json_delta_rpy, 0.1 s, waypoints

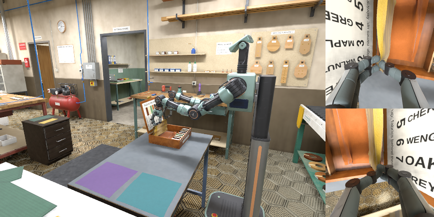R 692 -114 957, 25 11 -96, 97 0 25, 0, tips 0 -3 142, 12 1 145, -12 7 146. L 693 103 957, 26 -10 -96, -97 0 -26, 0, tips 0 6 143, 12 -7 145, -12 -6 144. Base. Camera 4 1399 1458, 42 -88 -24, -90 -43 0

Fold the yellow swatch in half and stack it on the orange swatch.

{"right": {"position": {"x": 2.2, "y": -0.7, "z": -14.3}, "rotation": {"roll": 0.0, "pitch": -0.1, "yaw": 0.0}, "thumb": {"thumb_x": 0.0, "thumb_y": 4.4, "thumb_z": -2.0}, "index": {"index_x": 0.0, "index_y": -5.8, "index_z": -2.9}, "middle": {"middle_x": 0.0, "middle_y": -8.4, "middle_z": -3.8}}, "left": {"position": {"x": 1.5, "y": -0.1, "z": -14.3}, "rotation": {"roll": 0.0, "pitch": -0.1, "yaw": 0.0}, "thumb": {"thumb_x": 0.0, "thumb_y": -5.7, "thumb_z": -3.0}, "index": {"index_x": 0.0, "index_y": 6.7, "index_z": -2.9}, "middle": {"middle_x": 0.0, "middle_y": 4.9, "middle_z": -2.2}}, "base": {"forward": 0.0, "left": 0.2, "turn_left": 0.0}}
